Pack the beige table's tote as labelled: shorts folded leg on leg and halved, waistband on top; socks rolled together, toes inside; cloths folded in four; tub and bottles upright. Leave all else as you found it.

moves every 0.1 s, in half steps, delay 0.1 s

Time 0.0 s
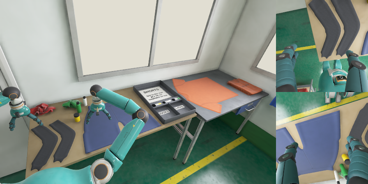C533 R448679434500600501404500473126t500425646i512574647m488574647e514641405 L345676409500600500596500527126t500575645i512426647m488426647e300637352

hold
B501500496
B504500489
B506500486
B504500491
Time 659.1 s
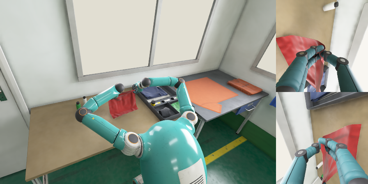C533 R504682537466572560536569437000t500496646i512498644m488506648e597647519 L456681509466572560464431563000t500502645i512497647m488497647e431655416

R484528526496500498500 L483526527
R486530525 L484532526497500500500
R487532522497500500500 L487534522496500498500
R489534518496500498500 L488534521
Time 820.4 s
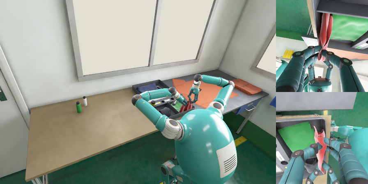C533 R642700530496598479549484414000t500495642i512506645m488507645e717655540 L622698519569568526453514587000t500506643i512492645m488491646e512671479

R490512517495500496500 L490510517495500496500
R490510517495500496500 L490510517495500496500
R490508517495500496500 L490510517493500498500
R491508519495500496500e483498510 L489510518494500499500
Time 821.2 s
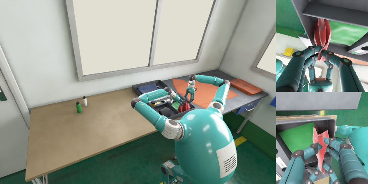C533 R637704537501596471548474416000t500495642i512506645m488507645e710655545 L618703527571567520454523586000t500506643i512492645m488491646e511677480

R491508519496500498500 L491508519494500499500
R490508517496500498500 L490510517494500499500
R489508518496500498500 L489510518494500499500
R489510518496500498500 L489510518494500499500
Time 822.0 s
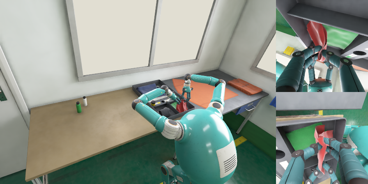C533 R633709546504593464546466418000t500495642i512507645m488507645e703658550 L613707535572568514455531584000t500506643i512492645m488491646e513682481

R489510518496500498500 L490510517494500499500
R490510520496500498500 L490510517
R490510517 L490510517497500500500
R493506510499500498500 L492508513497500500500
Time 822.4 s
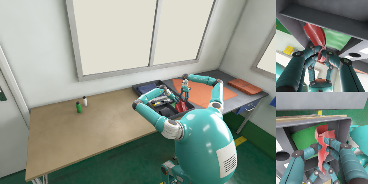C533 R631711549506592462546463419000t500495642i512507645m488507645e699659552 L611709539573568512456534583000t500506643i512492645m488491646e514684482

R495504506 L496504508497500500500
hold
L500500500
hold
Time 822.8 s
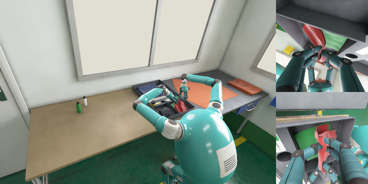C533 R630711551506592461546463419000t500495642i512507645m488507645e698660552 L610710540573568510456535582000t500506643i512492645m488491646e515684483

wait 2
R501500502
R501502504 L500502503
R498502507 L498502507
R496504508497500500500 L497504510
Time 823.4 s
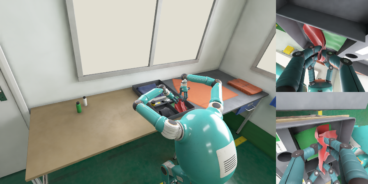C533 R630712551506592461546463419000t500495642i512507645m488507645e698660552 L610710541573568510456535583000t500506643i512492645m488491646e515684483

R497504510 L497504510498500501500
R497504510 L497504510
R497504510 L499504508
R497504510 L497504510497502500500
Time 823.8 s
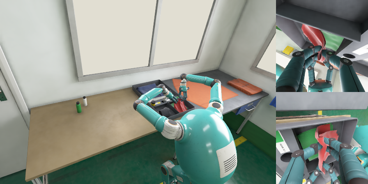C533 R629713554506591460546462420000t500495642i512507645m488507645e696661553 L609711543573568509456536582000t500506643i512492645m488491646e516685484

R497504510497500500500 L497504510
R498504511 L497504510
R497504510 L497504510
R497504510 L497504510500500503500
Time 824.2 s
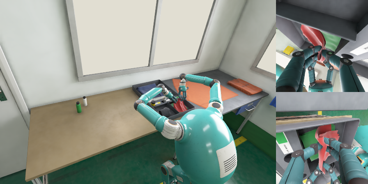C533 R629713556507591459545461420000t500495642i512507645m488507645e695662554 L609712545573568508457537582000t500506643i512492645m488491646e518685485

R495504511 L495504511
R495504511503500500500 L495504511
R495504511 L495504511501500502500
R497502510 L497504510
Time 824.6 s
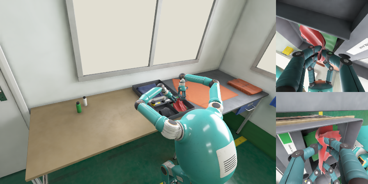C533 R628714558507591460545462420000t500495642i512507645m488507645e694662554 L608713547572569508456536582000t500506643i512492645m488491646e519685486

R497502510e497496500 L497502510
R496504508501500502500e497494500 L496502508501500502500
R496502505 L498502507
R498500504
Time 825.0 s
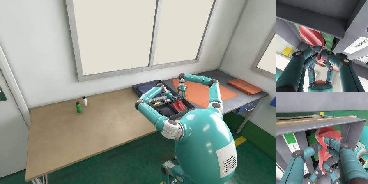C533 R627715560506592460546462419000t500495642i512507645m488507645e693661555 L607713549571570509456535583000t500506643i512492645m488491646e520685486

hold
hold
R502496496 L500494497
R505490489503500500500 L501490492501500502500
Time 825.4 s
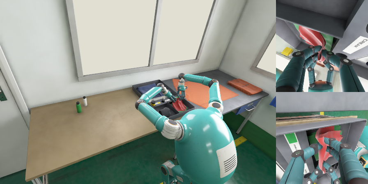C533 R628714559506592461546462419000t500495642i512507645m488507645e693661554 L607713549571570509456535583000t500506643i512492645m488491646e520685486

R507484485504500502500 L505484486504500502500
R507482482505500504500 L507480482504500502500
R506480481505500504500 L507478480504500502500
R507480480506500501500 L507478480506500501500
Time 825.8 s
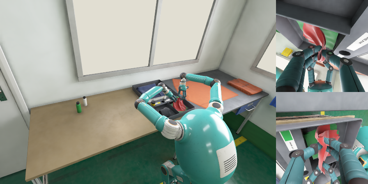C533 R629711556504593464547467418000t500495642i512507645m488507645e697660553 L609709545570571511455532584000t500506643i512492645m488491646e518682485

R507480480506500501500 L506478481506500501500
R507480480505498504500 L507480482504500502500
R509480481505500504500 L509480481506500501500
R509480481505500504500 L507478480507500502500
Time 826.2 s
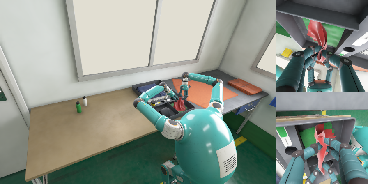C533 R630706552502595468547471417000t500495642i512506645m488507645e701658551 L610705541569571514455528585000t500506643i512492645m488491646e516679483

R507478480505500504500 L507478480507500502500
R507480480505500504500 L509480481507500502500
R509480481505500504500 L509480481506500501500
R509480481505500504500 L509478481506500501500
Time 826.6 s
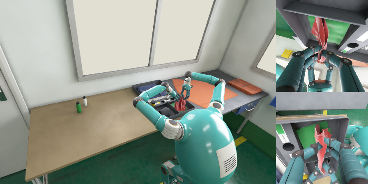C533 R632701547499596473548477415000t500495642i512506645m488507645e705656548 L612700536568571518454522586000t500506643i512492645m488491646e514675482

R509480481504500502500 L507480480507500502500
R510482480504500502500 L509482479507500502500
R510482480507500502500 L510484480507500502500
R511484477507500502500 L512484479507500502500
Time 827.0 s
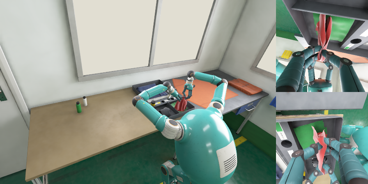C533 R634698543497597477548481415000t500495642i512506645m488507645e708654546 L614696532567571522454517587000t500506643i512492645m488491646e513672481

R511486477504500502500 L511484477506500501500
R512484479502500503500 L511484477
R512486479 L512486479503500500500
R512486479501500502500 L513486478
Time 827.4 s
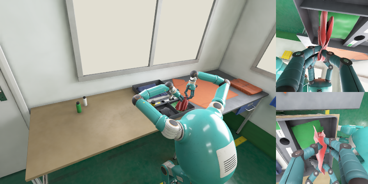C533 R637694538495598480549485414000t500495642i512506645m488507645e711653543 L617692527566571524453513587000t500506643i512492645m488491646e513668480

R512488476503500500500 L512486476503500500500
R512488476503500500500 L512486476503500500500e496480495
R512490476501500502500 L512490476503500500500e498480494
R514492475501500502500 L512494476503500500500
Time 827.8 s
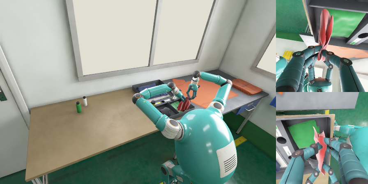C533 R639692533494598482549487414000t500495642i512506645m488507645e714653541 L619690522566571526453512588000t500506643i512492645m488491646e513664479

R515496477t500516491 L515496477
R515500477 L515498477
R513508478 L514506475
R510512480499500498500 L512514479499500498500
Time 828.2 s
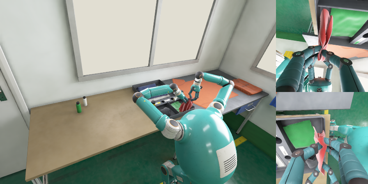C533 R642692528494598482549487414000t500495642i512506645m488507645e718653538 L622690517566571527453511588000t500506643i512492645m488491646e513663479

R508518487496500498500 L508520487496500498500
R504524495496500498500 L502526496496500498500
R500528500496500498500 L498528501496500498500
R498528504496500498500e498500501 L498528504496500498500
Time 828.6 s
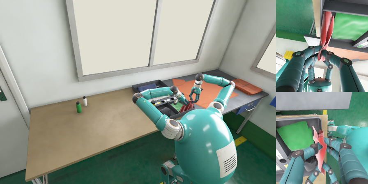C533 R643697526496598480549484414000t500495642i512506645m488507645e719654538 L623695515567570525453514587000t500506643i512492645m488491646e513666480

R494526509495500496500e492498506 L494526509495500496500
R491522514492500496500 L491524514492500496500
R489520518492500496500 L489520518493500498500
R488518521495500496500 L488516521493500498500
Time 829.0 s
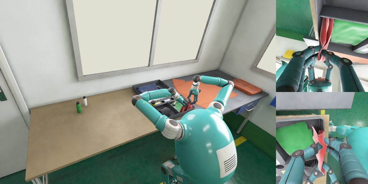C533 R641702529499597474548478415000t500495642i512507645m488507645e716654540 L621701518568570521453519586000t500506643i512492645m488491646e512671480

R488514521495500496500 L487514522493500498500
R487514522492500496500 L487514522492500499500
R487514522493500498500 L487514522492502499500
R487514522495500496500 L487514522492502499500
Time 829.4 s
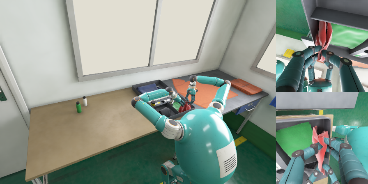C533 R639705534501595469548473416000t500495642i512507645m488507645e712656544 L618704523570570516454526585000t500506643i512492645m488491646e512675480

R487512522495500496500 L487512522493500498500
R487514522495500496500 L487514522493500498500
R487514522495500496500 L487514522493500500500
R488514524495500496500 L488514524493500500500
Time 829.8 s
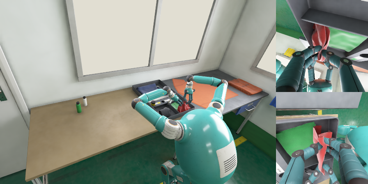C533 R636708538504594465547468418000t500495642i512507645m488507645e707657547 L616707528570570512455531584000t500506643i512492645m488491646e512679481

R488514521493500498500 L488514521493502500500
R488514521493500498500 L488514521493502500500
R487514522495500496500 L487516522493502500500
R487514522495500496500e474502512 L487516522493500500500
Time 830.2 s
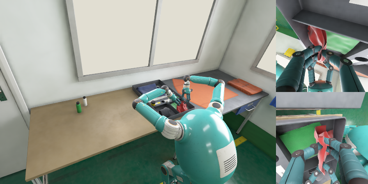C533 R633712543506592461546462420000t500495642i512507645m488507645e702659550 L613710533571570507456536583000t500506643i512492645m488491646e514682482

R487514522 L488514521494500502500
R487512519 L488512521
R491510514 L490510517
R494506509 L494506509500500503500
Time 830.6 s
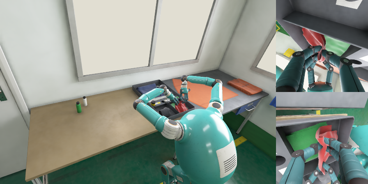C533 R630714548507591459546461420000t500495642i512507645m488507645e698660552 L610713537570571505456538582000t500506643i512492645m488491646e516683483

R498502504 L498502504
L500500503500500500500
hold
hold
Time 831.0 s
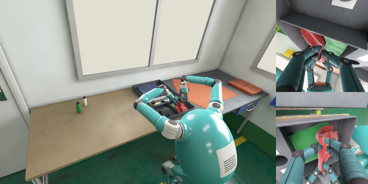C533 R630715548507591459546461420000t500495642i512507645m488507645e698660552 L610713538570572505456537582000t500506643i512492645m488491646e516683484

R496504508 L496502505
R492506513t500515492 L494504512
R494504512t500510495i500490496m500490496 L494504512t500488494i500511495m500513494
R495502506t500499501i500500499m500499500 L496502508t500500499i500501499m500503498
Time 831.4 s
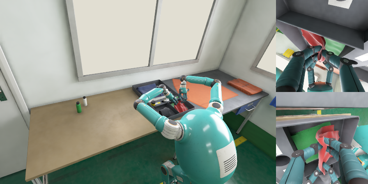C533 R629715550507591459546461420000t500495642i512507645m488507645e697661553 L609714540570572505456538582000t500506643i512492645m488491646e517684484

R496500505t500491503i500507501m500506501 L496500505t500508502i500494501m500496500
R498500504t500488504i500509502m500508502 L496500505t500510503i500493502m500494501
R498500504t500486503i500511502m500511502 L496500505t500513503i500490501m500490501
R496502505t500493501i500506501m500506501 L498500504t500507502i500494501m500494501
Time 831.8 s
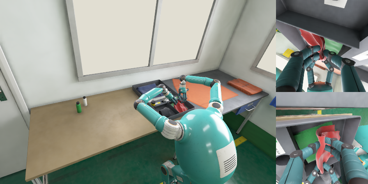C533 R629715551507591459546461420013t500484646i512514646m488514647e696661553 L608714541570572505456537582012t500515645i512486647m488486647e517684484

R496502505t500494500i500506500m500506500 L498500504t500506500i500494500m500494500
R498500504 L496500505
R498500504t500495500i500506500m500506500 L496500505t500505500i500494500m500494500
R496500505i500504500m500504500 L498498504t500503500i500496500m500497500
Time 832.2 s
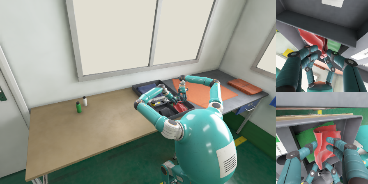C533 R628716552507591459546461420024t500478646i512520646m488520647e695661554 L608714542570572505456537582024t500521645i512480647m488480647e517684485

R498496504506500501500t500495500i500505500m500505500 L495494504t500505500i500495500m500495500
R498490501510500503500m500504500 L494488502
R500486500512498503500t500495500i500505500m500505500 L493486500t500504500i500496500m500496500
R500486500511498502500 L492486499t500503500i500496500m500496500
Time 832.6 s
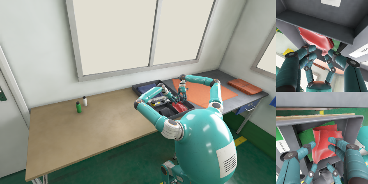C533 R628713553506594466547468418036t500473646i512526646m488526647e696660553 L606711542570572505456537582034t500526646i512475647m488475647e517683484

R498488501510500503500t500496500i500505500m500505500 L490486500t500503500
R498488501510500503500t500497500i500504500 L492486499t500503500i500497500m500497500
R505482496511498502500t500496500i500505500m500505500 L494482492505502504500
R510478490512498499500 L494478485509502509500m500498500
